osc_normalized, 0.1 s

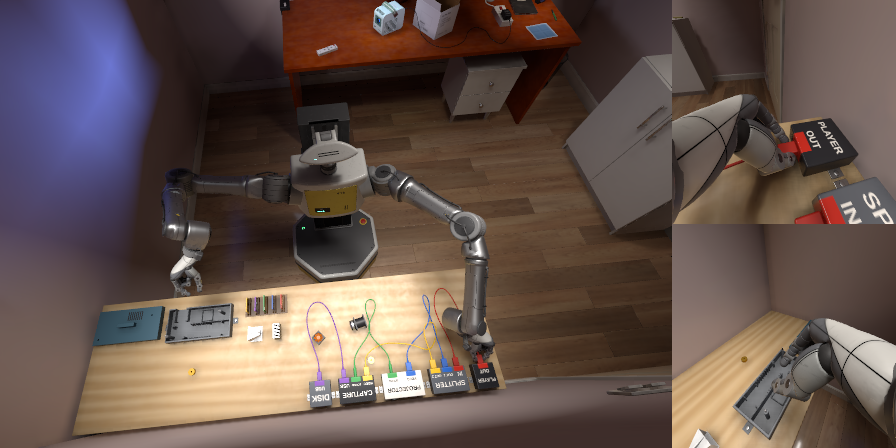R 472 -540 244, 55 15 -82, 25 -97 0, 12, tips 15 31 134, 16 71 136, 7 47 80, -11 44 71. L 795 498 31, 58 0 -82, 4 -100 2, 7, tips 16 -34 134, 17 -67 136, 7 -48 69, -11 -46 62. Base. Camera 816 -18 1335, -45 2 -89, 10 99 -3

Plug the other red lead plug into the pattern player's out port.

[0.000, 0.000, 0.000, 0.000, 0.000, 0.000, 0.77, 0.000, 0.000, 0.000, 0.000, 0.000, 0.000, 0.000, 0.000, 0.000, 0.000, 0.000, 0.000, 0.000, 0.000, 0.000, 0.000, 0.000, 0.000, 0.85, 0.000, 0.013, 0.000, -0.001, -0.013, 0.000, 0.000, 0.000, 0.000, 0.000, 0.000, 0.000, 0.000, 0.000, 0.000]
